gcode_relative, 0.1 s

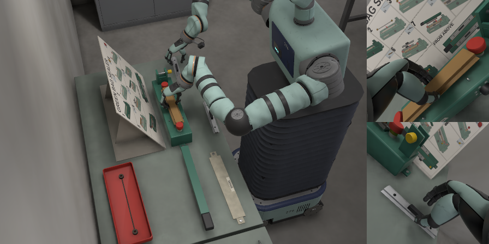R 437 -308 52, 0 0 -100, 100 -8 0, 33, tips 13 16 105, 18 62 106, 3 62 105. L 528 -37 90, 0 0 -100, -100 0 0, 26, tips 13 -20 105, 17 -58 105, 3 -59 106. Base. Camera 744 1012 1245, -16 -63 -76, -96 27 -3

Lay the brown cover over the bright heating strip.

T1 G91 G1 X0.0 Y0.0 Z0.0 A0.0 B0.0 C0.0 S33.7
T2 G91 G1 X0.0 Y0.0 Z0.0 A0.0 B0.0 C0.0 S11.5
